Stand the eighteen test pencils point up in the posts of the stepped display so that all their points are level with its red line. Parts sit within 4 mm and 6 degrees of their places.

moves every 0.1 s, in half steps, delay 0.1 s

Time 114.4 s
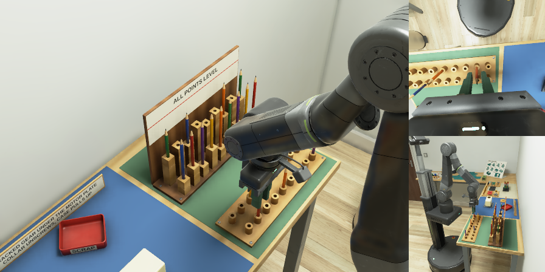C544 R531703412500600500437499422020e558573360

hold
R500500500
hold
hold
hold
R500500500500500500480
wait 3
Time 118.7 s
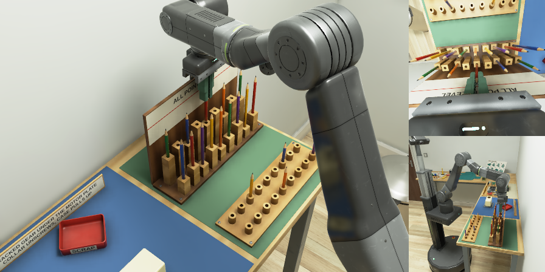C544 R501677470500600500437499422006e540590391

R501516498
R501522498
R501528498
R501524498
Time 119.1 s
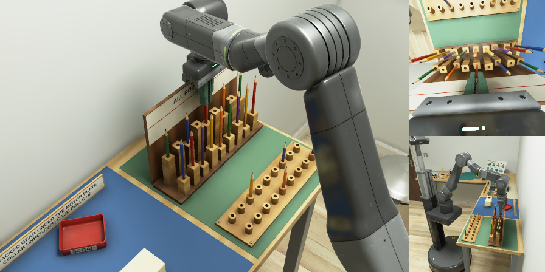C544 R501681470500600499437499422006e539591392

R502516496
R501508498
hold
hold
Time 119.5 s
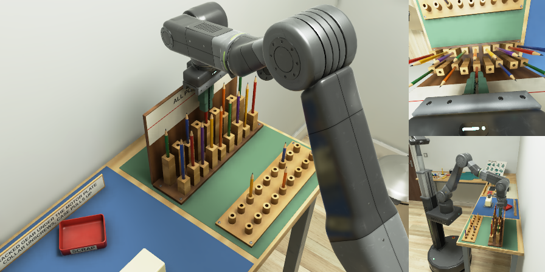C544 R501685470500600500437499422006e538591392

R501500498500500500514
hold
hold
hold
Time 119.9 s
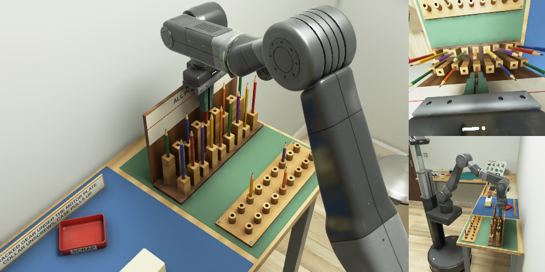C544 R501685470500600499437499422016e538591393

hold
hold
R501486498
R501464498
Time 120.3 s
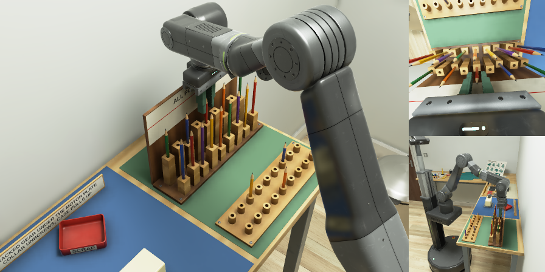C544 R501685470500600499437499422020e538591393

R504440495
R509420486
R518422469
R532442444
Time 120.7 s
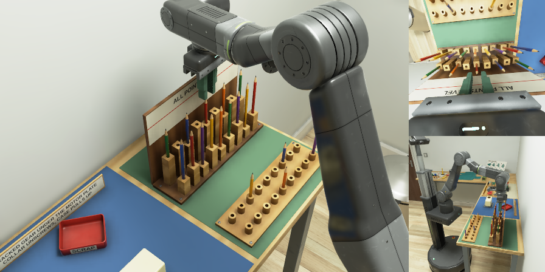C544 R502672468500600500437499422020e541588389

R545472426
R550498415
R550520415
R549534417
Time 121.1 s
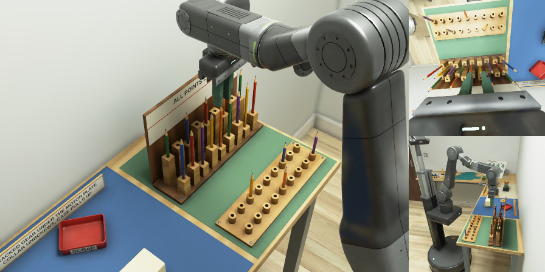C544 R512668452500600500437500422020e550579376

R546544420
R544554423
R540564431
R536574440
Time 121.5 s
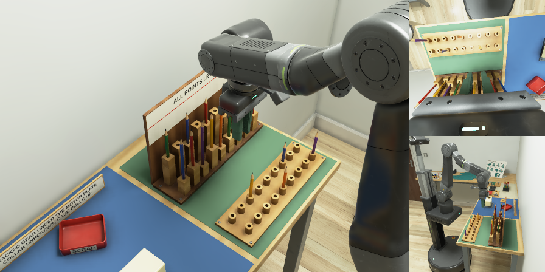C544 R522678435500600500437500422020e557574365

R527582453
R518588467
R511578481
R506558492
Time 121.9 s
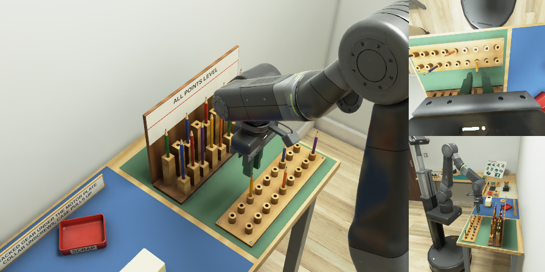C544 R527697426500600499437499422020e556574365

R501538498
R500522500
R501510498
hold
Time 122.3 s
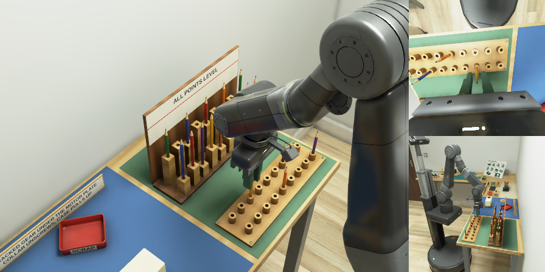C544 R527704426500600499437499422020e552576370

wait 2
R500498500500500500480
hold
R501500498
hold
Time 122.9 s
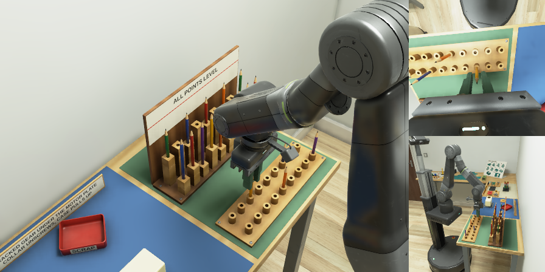C544 R527704426500600499437499422020e552577370

hold
hold
R501486498
R501464498
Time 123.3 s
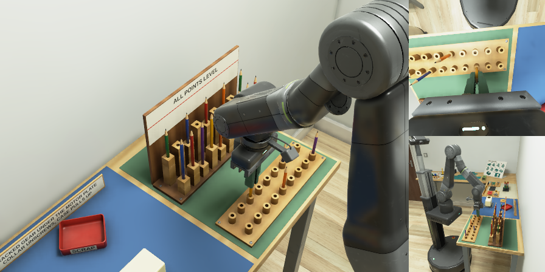C544 R527705426500600499437499422006e552577370

R501438498
R501412498
R494400504
R482398509
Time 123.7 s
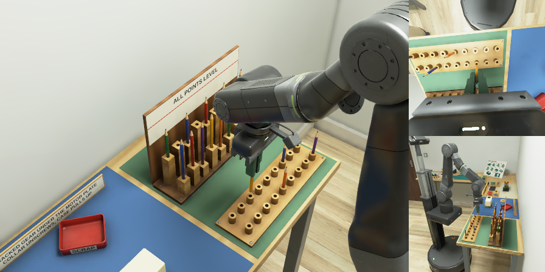C544 R527692426500600500437499422006e558573363

R467404517500500500500
R452412526
R440420531
R432428534
